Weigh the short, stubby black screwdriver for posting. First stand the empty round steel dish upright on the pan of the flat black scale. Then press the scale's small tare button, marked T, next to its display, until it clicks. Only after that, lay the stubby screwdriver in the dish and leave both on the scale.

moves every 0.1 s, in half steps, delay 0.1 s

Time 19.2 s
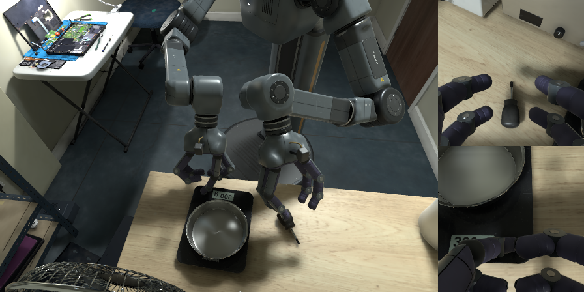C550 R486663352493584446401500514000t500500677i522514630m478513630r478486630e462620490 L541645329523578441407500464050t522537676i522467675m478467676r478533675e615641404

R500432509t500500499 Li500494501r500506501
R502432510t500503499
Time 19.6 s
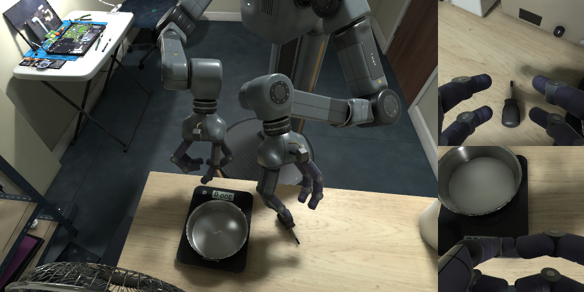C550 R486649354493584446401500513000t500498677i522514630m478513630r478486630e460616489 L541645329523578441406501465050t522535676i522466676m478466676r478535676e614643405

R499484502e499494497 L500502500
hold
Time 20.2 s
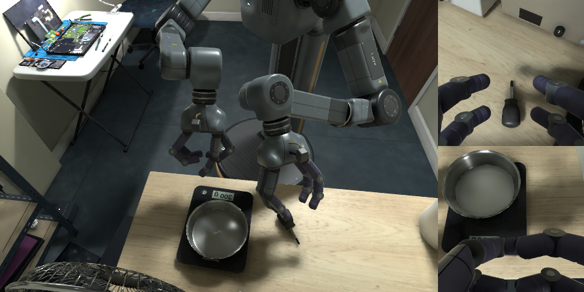C550 R486645354493584446401500514000t500500676i522514630m478513630r478486630e460615489 L541647329523578441407500464051t522535676i522465676m478465676r478535676e614644407

L502564488e483546550
L503566486e479546554
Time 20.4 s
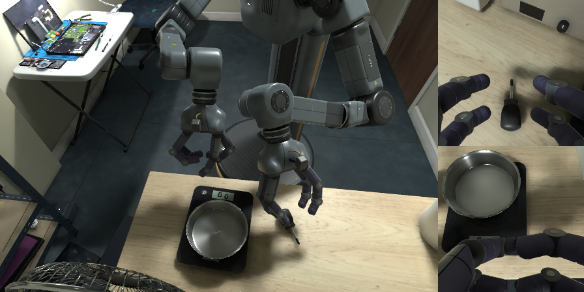C550 R486646354493584446401500514000t500500676i522514630m478513630r478486630e460615489 L541652328522578441407500464051t522535676i522465676m478465676r478535676e613647409

L503558490e477540549
L501542494e480530539
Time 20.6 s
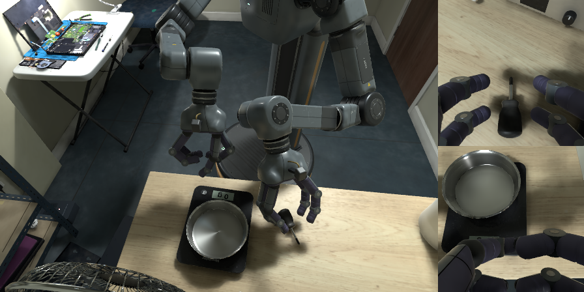C550 R486646354493584446401500514000t500500676i522514630m478513630r478486630e460615489 L542661326522578442407500464051t522535676i522465676m478465676r478535676e609654418

L500522496e488516523
Le496506507
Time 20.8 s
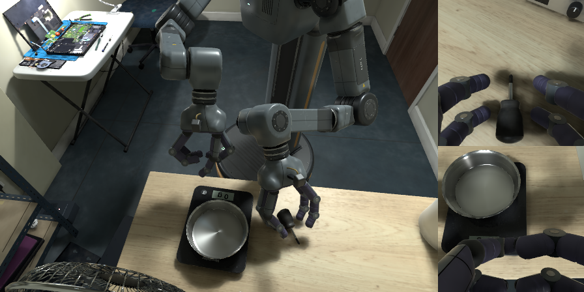C550 R486645354493584446401500514000t500500676i522514630m478513630r478486630e460615489 L542664325522578441407500464051t522535676i522465676m478465676r478535676e608655420

hold
hold
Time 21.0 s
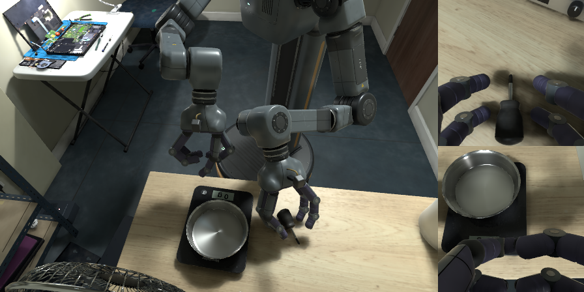C550 R486646354493584446401500514000t500500676i522514630m478513630r478486630e460615489 L542664325522578441407500465051t522535676i522465676m478465676r478535676e607656421

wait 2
Lm500506502r500494502
hold
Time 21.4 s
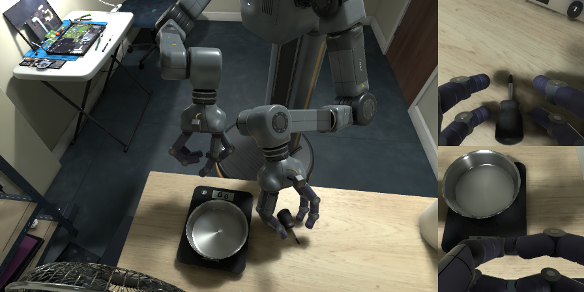C550 R486646354493584446401500514000t500500676i522514630m478513630r478486630e460615489 L542664325522578441406500465051t522535676i522465676m478465676r478535676e607656420

Lm500507501r500493501
Lm500509499r500490499
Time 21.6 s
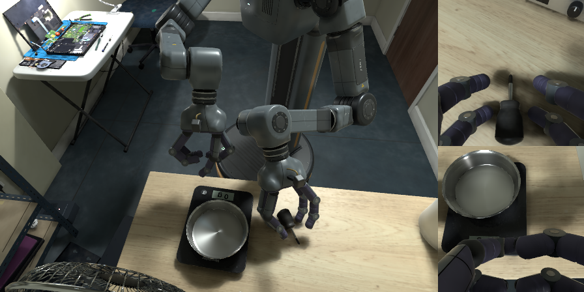C550 R486646354493584446401500514000t500500676i522514630m478513630r478486630e460615489 L542664325522578441406500465051t522535676i522465676m478470677r478530677e608656420

Lm500510499r500490499
Lm500510499r500490499
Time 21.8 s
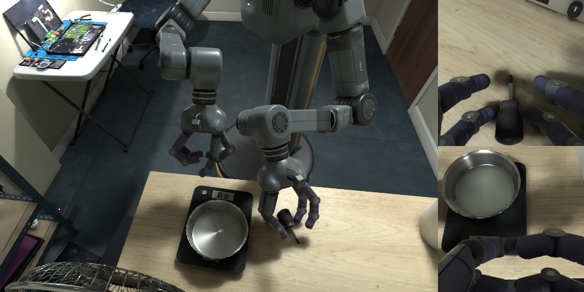C550 R486646354493584446401500514000t500500676i522514630m478513630r478486630e460615489 L542664325522578441406500465051t522535676i522465676m478475677r478524677e608656420

Lm500509499r500490499
Lm500510498r500490498
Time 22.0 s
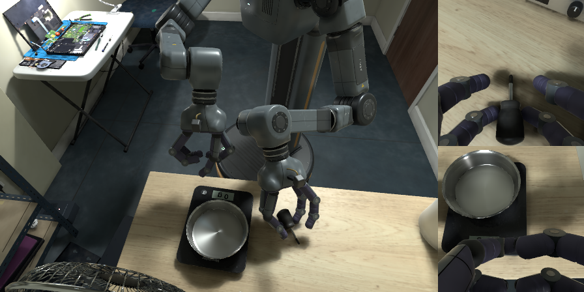C550 R486646354493584446401500514000t500500676i522514630m478513630r478486630e460615489 L542664325522578441406500465051t522535676i522465676m478477677r478523677e608656420

hold
hold
